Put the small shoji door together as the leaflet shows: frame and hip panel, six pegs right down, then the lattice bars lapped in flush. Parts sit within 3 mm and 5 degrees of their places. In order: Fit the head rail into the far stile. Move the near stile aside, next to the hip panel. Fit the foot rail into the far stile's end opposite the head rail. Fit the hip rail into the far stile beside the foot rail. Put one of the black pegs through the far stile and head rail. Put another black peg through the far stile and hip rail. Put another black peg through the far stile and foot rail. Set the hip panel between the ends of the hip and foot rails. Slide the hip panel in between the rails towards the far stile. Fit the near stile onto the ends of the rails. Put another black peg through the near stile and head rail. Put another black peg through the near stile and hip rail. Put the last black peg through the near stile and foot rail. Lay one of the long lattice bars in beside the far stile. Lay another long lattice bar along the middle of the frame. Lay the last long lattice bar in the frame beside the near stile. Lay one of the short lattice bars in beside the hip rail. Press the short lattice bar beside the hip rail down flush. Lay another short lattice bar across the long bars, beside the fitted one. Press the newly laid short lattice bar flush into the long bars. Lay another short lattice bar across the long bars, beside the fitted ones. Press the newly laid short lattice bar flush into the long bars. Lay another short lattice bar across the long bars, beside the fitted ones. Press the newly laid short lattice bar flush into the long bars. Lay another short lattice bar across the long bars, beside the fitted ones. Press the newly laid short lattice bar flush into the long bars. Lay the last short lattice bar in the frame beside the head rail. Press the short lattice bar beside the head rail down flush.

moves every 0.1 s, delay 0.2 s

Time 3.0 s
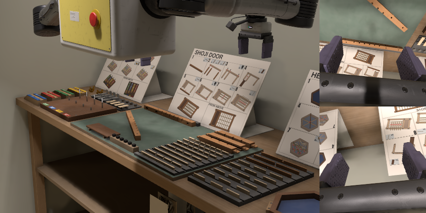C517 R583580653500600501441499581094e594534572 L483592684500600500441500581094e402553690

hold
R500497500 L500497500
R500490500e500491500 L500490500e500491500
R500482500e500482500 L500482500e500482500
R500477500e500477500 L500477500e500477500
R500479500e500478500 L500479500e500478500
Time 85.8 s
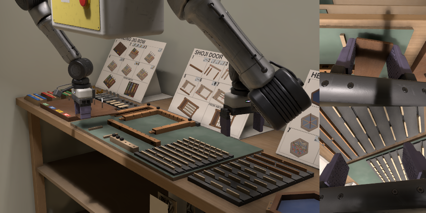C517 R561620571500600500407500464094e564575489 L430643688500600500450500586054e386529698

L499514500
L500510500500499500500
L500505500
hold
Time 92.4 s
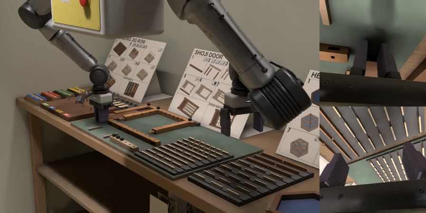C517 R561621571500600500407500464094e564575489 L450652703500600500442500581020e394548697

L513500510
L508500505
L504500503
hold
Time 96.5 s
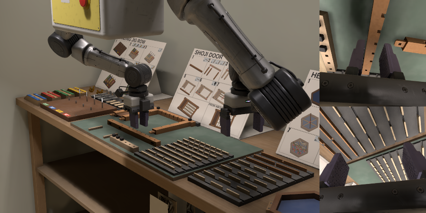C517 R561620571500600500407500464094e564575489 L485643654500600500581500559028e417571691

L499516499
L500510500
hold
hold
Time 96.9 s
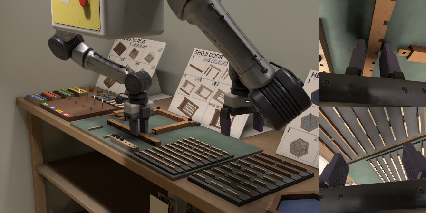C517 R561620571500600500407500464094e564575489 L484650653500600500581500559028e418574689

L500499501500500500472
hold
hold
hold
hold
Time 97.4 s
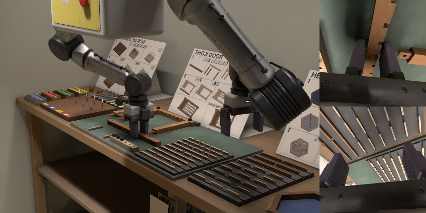C517 R561620571500600500407500464094e564575489 L485650654500600500581500559028e418574689

hold
hold
hold
hold
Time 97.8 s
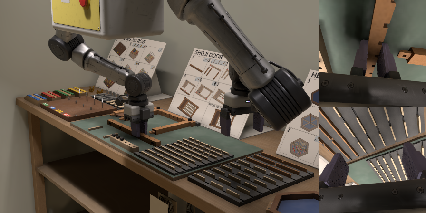C517 R561620571500600500407500464094e564575489 L485650654500600500581500559019e418574689

L500496500
L500490500
L500482500
L499478503
L495479513
L491483525
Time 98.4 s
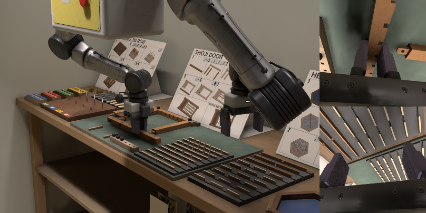C517 R561620571500600500407500464094e564575489 L485645654500600500581500559019e417571691

L486490538
L484498544
L485507541
L489512533
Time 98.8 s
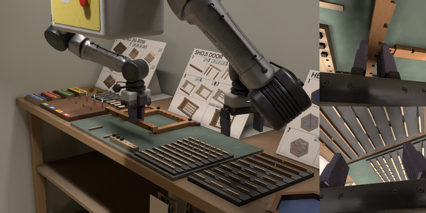C517 R561620571500600500407500464094e565575489 L480639665500600500581500559019e410561697

L494512518
L497510506
L499506501
L500502500
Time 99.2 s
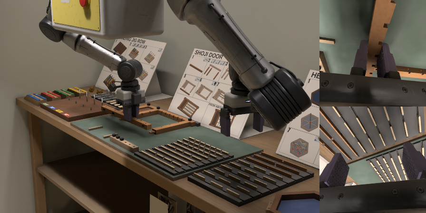C517 R561620571500600500407500464094e564575489 L476644677500600500581500559019e408558698

hold
hold
hold
L501502500
L501505501
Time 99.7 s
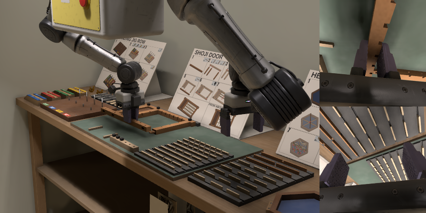C517 R561620571500600500407500464094e564575489 L476645677500600500581500559019e408558698

L501506501
L500506500
L500506501
L501506501
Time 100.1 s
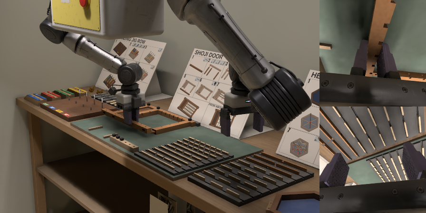C517 R561620571500600500407500464094e564575489 L476647677500600500581500559019e409559698

L502505501
L502505501
L502505501
L503503502
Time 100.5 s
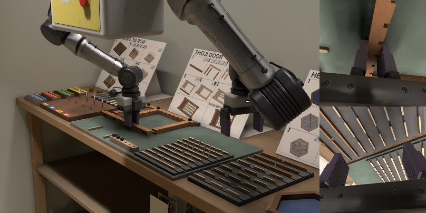C517 R561620571500600500407500464094e564575489 L477649677500600500581500559019e410561697

L504501503
L505500504
L505500504
L505500504
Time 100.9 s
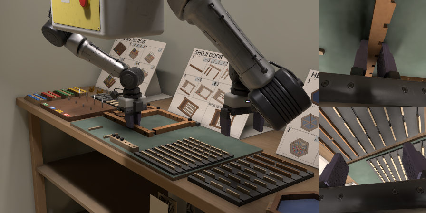C517 R561620571500600500407500464094e564575489 L478650678500600500581500559019e411562697

L505500504
L504500503
L504500503
L505500504
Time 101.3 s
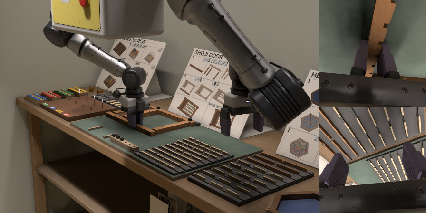C517 R561620571500600500407500464094e564575489 L480650680500600500581500559019e413562697

L505500504
L504500503
L503500501500500500500
L502500501
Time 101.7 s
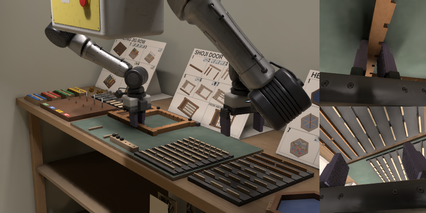C517 R561620571500600500407500464094e565575490 L482650681500600500581500559019e414562697

hold
hold
L501500500500500500500
hold
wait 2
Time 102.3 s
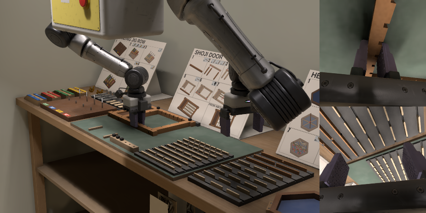C517 R561620571500600500407500464094e564575489 L482650681499600500581501559019e414563697

L500500500
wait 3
L500500500500500500510
L500500500500500500509
hold
hold
L501499500
L501495501
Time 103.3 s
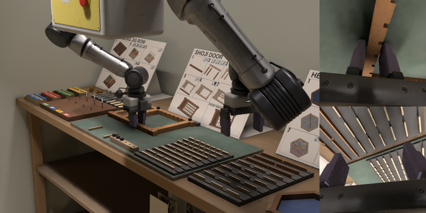C517 R561620571500600500407500464094e564575489 L482650681499600500581501559028e414562697

L502489500
L500483497
L498479489500499500491
L494480474
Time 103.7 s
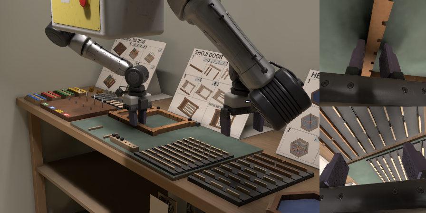C517 R561620571500600500407500464094e564575489 L482647681499600500581501559028e413561698

L491485460500500500500
L489490450
L488494447
L488497446
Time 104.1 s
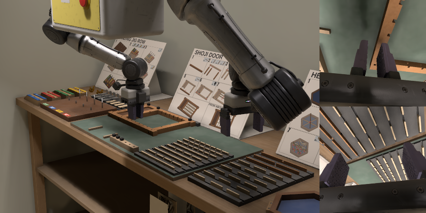C517 R561620571500600500407500464094e564575489 L480640669499600500581500559019e411561697

L488501446
L488505447
L489507452
L492507464500501499500
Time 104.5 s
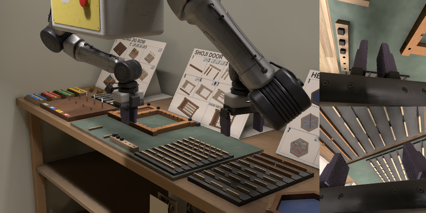C517 R561620571500600500407500464094e565575490 L475639647500600500581500559019e410571689

L495505477
L497503489500500500500
hold
L500500500
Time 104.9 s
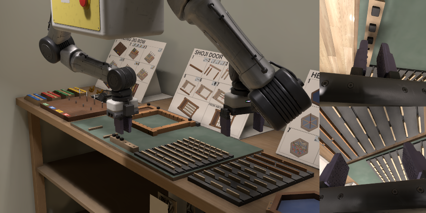C517 R561620571500600500407500464094e565575490 L472641633501600500581499558019e410576684

hold
hold
L500501500
L500507500
L500513500
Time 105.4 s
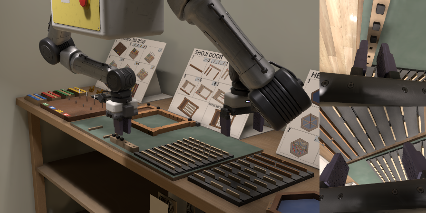C517 R561620571500600500407500464094e564575489 L472642633500600500581500559019e410576684

L500515499
L500512499
L499507500
hold
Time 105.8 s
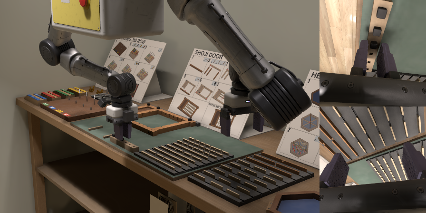C517 R561620571500600500407500464094e564575489 L472647633500600500581500559019e411578682

hold
L501500501500500500481
hold
hold
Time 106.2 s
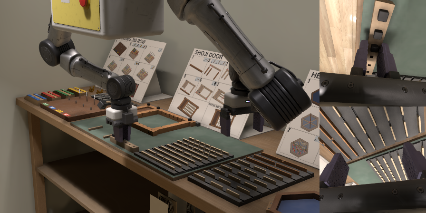C517 R561620571500600500407500464094e564575489 L471648633500600500581500559019e411578682

hold
hold
hold
hold
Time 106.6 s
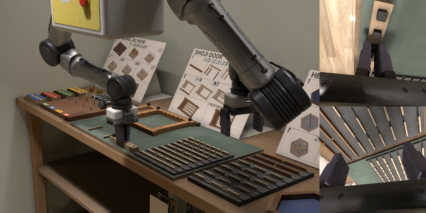C517 R561620571500600500407500464094e564575489 L472648633500600500581500559010e411578682

hold
L500496500
L500492500
L500485500
L501481501
L506480507
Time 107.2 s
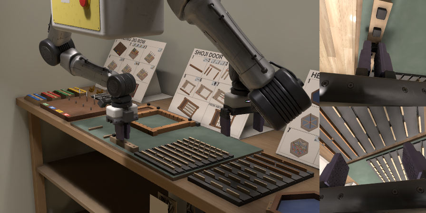C517 R561620571500600500407500464094e564575489 L472644633500600500581500559010e410577683

L514482515
L525487527
L532492537
L536497541
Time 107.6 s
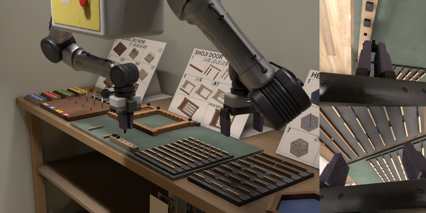C517 R561620571500600500407500464094e564575489 L477637639500600500581500559010e413574687

L536502540
L533507536
L527511531
L517511520
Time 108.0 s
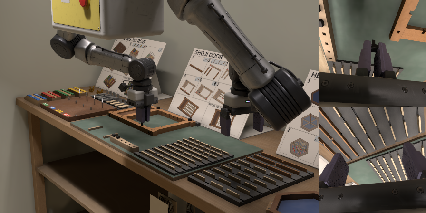C517 R561620571500600500407500464094e564575489 L492638655500600500581500559010e421572692

L508509509
L503505502
hold
hold
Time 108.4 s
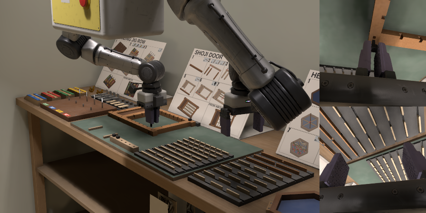C517 R561620571500600500407500464094e565575490 L496641661500600500581500559010e424573692

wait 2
L500503500
L500505500
L500506500
L500506500
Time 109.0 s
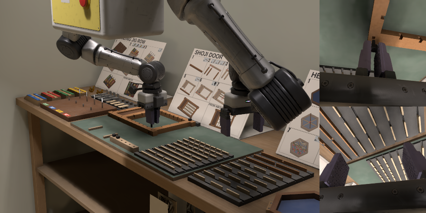C517 R561620571500600500407500464094e564575489 L496642661500600500581500559010e424573692

L500506500
L501505499
L501504499
L501505499
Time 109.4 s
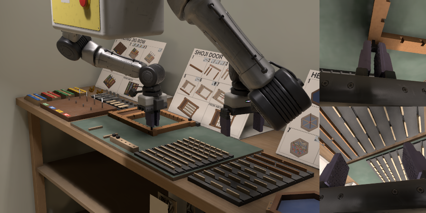C517 R561620571500600500407500464094e564575489 L496644661500600500581500559010e425574691

L500506500
L500506500
L499506500
L500505500
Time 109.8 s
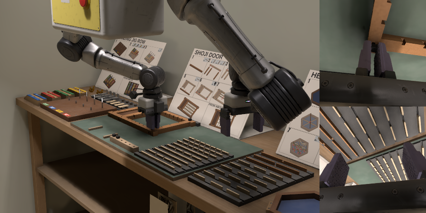C517 R561620571500600500407500464094e564575489 L497647661500600500581500559010e425575690

L500502500
hold
hold
L500500500
hold
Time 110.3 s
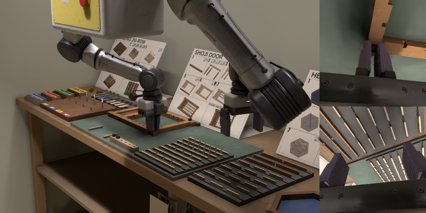C517 R561620571500600500407500464094e564575489 L497648661500600500581500559010e425575690

hold
hold
L500500500500500500510
L500500500500500500509
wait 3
L500495500
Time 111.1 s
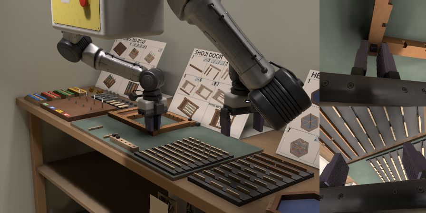C517 R561620571500600500407500464094e564575489 L497648661500600500581500559020e425575690

L499490499
L490485493
L478483483
L466486473
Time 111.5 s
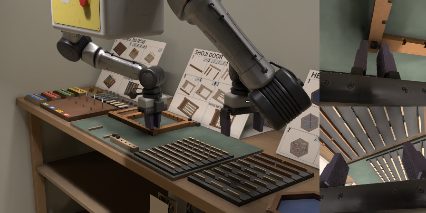C517 R561620571500600500407500464094e564575489 L495644660500600500581500559019e424574691

L459491468
L456498465
L456502465
L464505472
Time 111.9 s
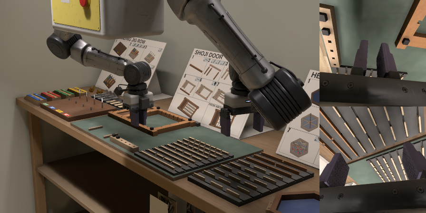C517 R561620571500600500407500464094e565575489 L480640647500600500581500559019e413572689

L474505480
L487504490
L495501496
hold
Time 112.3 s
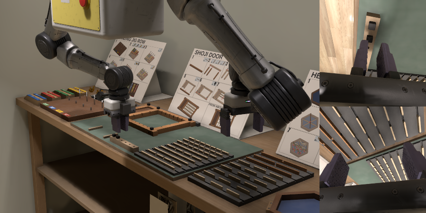C517 R561620571500600500407500464094e565575490 L468642638500600500581500559019e406572686

L500500500
L500501500
L500506500
L501512500
L500515499
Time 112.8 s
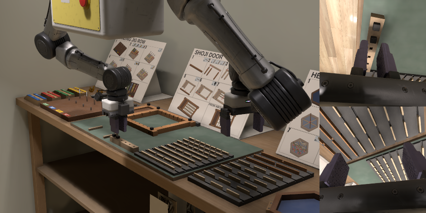C517 R561620571500600500407500464094e564575489 L468642638500600500581500559019e406572686

L500513499
L500508500
hold
hold
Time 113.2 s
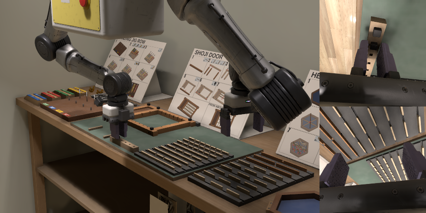C517 R561620571500600500407500464094e564575489 L468647638500600500581500559019e407574684

L500500500500500500481
hold
hold
hold
hold
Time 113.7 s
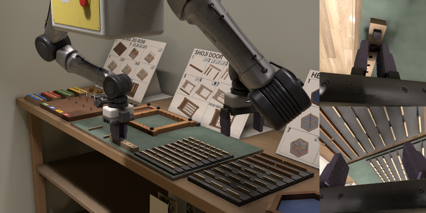C517 R561620571500600500407500464094e564575489 L468648638500600500581500559011e407574684

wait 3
L500496500
L500491500
L500484501
L500480503
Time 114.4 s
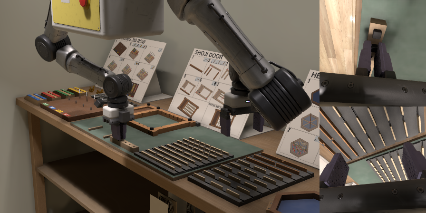C517 R561620571500600500407500464094e564575489 L468647638500600500581500559010e407573685

L500479513
L499482526
L499485542
L499488552
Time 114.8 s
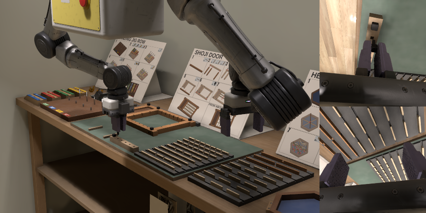C517 R561620571500600500407500464094e565575489 L468639641500600500581500559010e405568689

L499492558
L499496558
L499499558
L499501558
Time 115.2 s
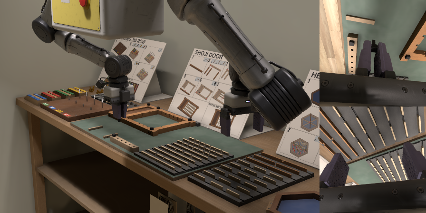C517 R561620571500600500407500464094e564575489 L467634663500600500581500559010e401553698

L499505557
L499508555
L499511549
L499513543
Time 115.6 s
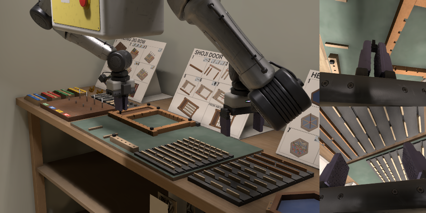C517 R561620571500600500407500464094e564575489 L467636687500600500581500559010e400544702

L499513528
L499510514
hold
L500502500
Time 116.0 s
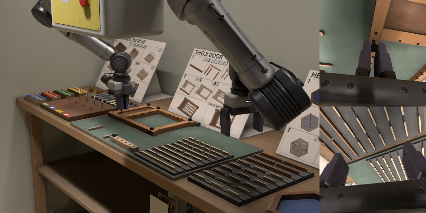C517 R561620571500600500407500464094e564575489 L467641702500600500581500559010e402545702

hold
hold
hold
L500502500
L500504499
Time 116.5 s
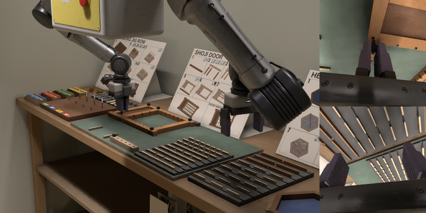C517 R561620571500600500407500464094e564575489 L466642702500600500581500559010e402545702

L499506499499500501500
L499506500
L500506501
L500505500
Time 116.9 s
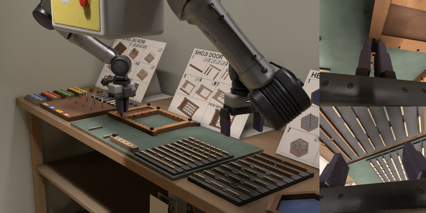C517 R561620571500600500407500464094e564575489 L466644702499600499581501559010e403547702

L500505500
L500505500
L501505500
L500506499
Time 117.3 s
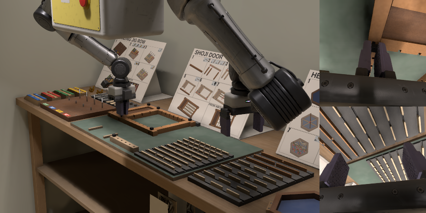C517 R561620571500600500407500464094e564575489 L466646702499600499581501559010e403548701

L500506500
L500504500
hold
hold
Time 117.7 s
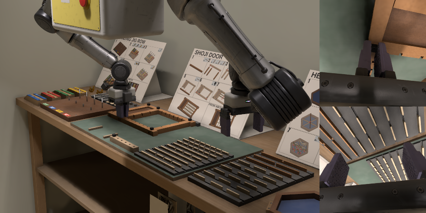C517 R561620571500600500407500464094e564575489 L466648702499600499581501559010e404550701

L500500500
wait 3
L500500500500500500510
L500500500500500500509
hold
hold
L500499500
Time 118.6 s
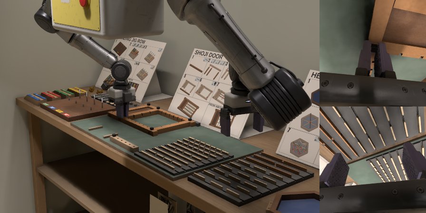C517 R561620571500600500407500464094e564575489 L466648702499600499581501559019e404550701

L500495500
L500489497
L500484486
L499482472
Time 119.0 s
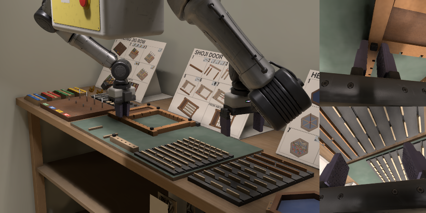C517 R561620571500600500407500464094e564575489 L466646702499600499581501559019e403548701

L498484457
L497488447
L498493442500500499500
L499497441
